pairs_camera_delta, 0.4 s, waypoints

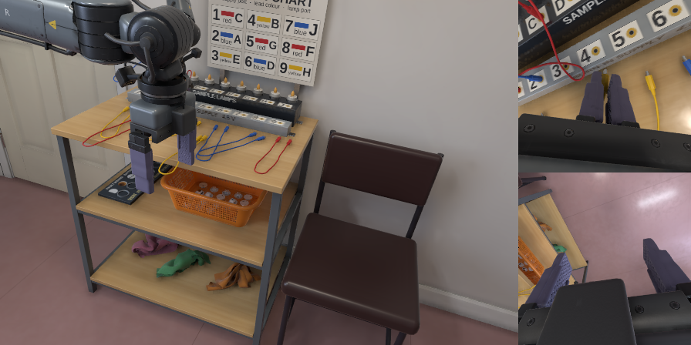R -149 -5 617, -9 85 52, -45 43 -78, 94. L -246 -263 1274, 6 36 93, 56 76 -33, 11. Base. Camera 564, 9 -85 -52

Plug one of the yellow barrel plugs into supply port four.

L: position x=+5 y=-27 z=+8 rotation rx=-8.2 ry=+6.5 rz=+32.6 grip=-11 | base forward=+0 left=+0 turn_left=+0.0
